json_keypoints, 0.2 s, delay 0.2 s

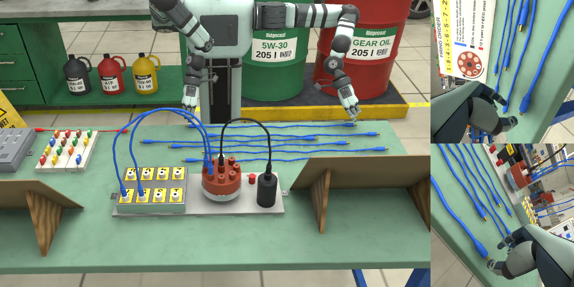R 384 -114 48, -1 -21 -98, 100 -3 -1, 14, tips 13 21 104, 13 58 106, 5 36 62, -9 33 55. L 400 487 47, 1 50 -87, -100 2 0, 14, tips 13 -21 105, 12 -58 105, 5 -36 62, -8 -34 55. Base. Camera 1554 -1 856, -78 -1 -63, 0 100 -2
{"right": {"points": [385.9, -89.3, 165.7, 367.5, -113.3, 48.4, 401.3, -114.5, 48.2], "thumb": [12.8, 21.0, 104.1], "index": [13.0, 58.4, 105.5], "middle": [5.1, 36.4, 62.1], "ring": [-8.6, 33.4, 55.1]}, "left": {"points": [398.5, 427.5, 150.8, 382.7, 487.7, 46.8, 416.9, 486.9, 46.8], "thumb": [12.7, -20.6, 104.5], "index": [12.5, -58.4, 105.1], "middle": [5.5, -36.5, 62.0], "ring": [-8.5, -33.5, 55.2]}, "base": [0.0, 0.0, 0.000]}

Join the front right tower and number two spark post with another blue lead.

{"right": {"points": [387.4, -88.2, 166.1, 368.7, -112.2, 48.7, 402.8, -113.4, 48.5], "thumb": [13.5, 20.6, 104.9], "index": [13.1, 58.8, 105.4], "middle": [5.0, 36.5, 62.7], "ring": [-8.9, 33.6, 55.0]}, "left": {"points": [398.8, 427.5, 151.1, 383.1, 487.5, 46.9, 417.4, 486.7, 47.0], "thumb": [12.3, -20.2, 104.5], "index": [12.4, -58.1, 105.0], "middle": [5.4, -36.6, 62.2], "ring": [-8.5, -33.5, 55.3]}, "base": [-0.1, 0.0, 0.000]}
